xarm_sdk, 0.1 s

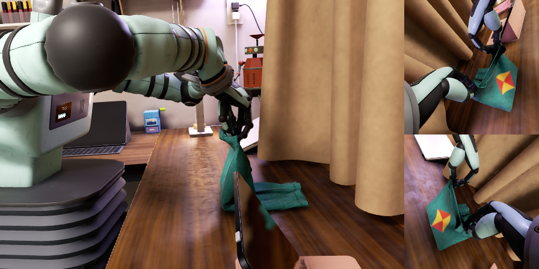R 501 -52 917, -10 3 -100, 83 55 -7, 0, tips 15 37 102, 18 48 105, 3 47 104. L 504 72 918, -9 -3 -100, -86 51 6, 0, tips 13 -41 102, 18 -47 105, 3 -43 104. Base. Camera 519 -753 1074, -11 97 -21, 99 10 -6
right.set_servo_cartesian([501.3, -51.7, 916.8, -176.2, -4.3, 123.3])
right.set_gripper_position(0)
right.move_thumb(14.5, 36.5, 102.1)
right.move_index(18.3, 48.4, 105.2)
right.move_middle(2.7, 47.1, 104.4)
left.set_servo_cartesian([503.8, 71.6, 918.0, 176.3, -4.2, -120.3])
left.set_gripper_position(0)
left.move_thumb(13.2, -41.0, 101.8)
left.move_index(17.7, -46.9, 105.1)
left.move_middle(2.5, -43.0, 104.0)
base.move(0.0, 0.0, 0.0)

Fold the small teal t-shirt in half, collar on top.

right.set_servo_cartesian([505.7, -52.1, 915.4, -175.5, -4.7, 123.2])
right.move_thumb(17.2, 60.6, 87.9)
right.move_index(16.1, 27.5, 94.9)
right.move_middle(3.8, 37.1, 99.3)
left.set_servo_cartesian([507.4, 71.8, 916.5, 175.7, -4.6, -120.3])
left.move_thumb(16.8, -65.1, 86.8)
left.move_index(16.3, -26.0, 94.1)
left.move_middle(3.8, -35.3, 99.9)
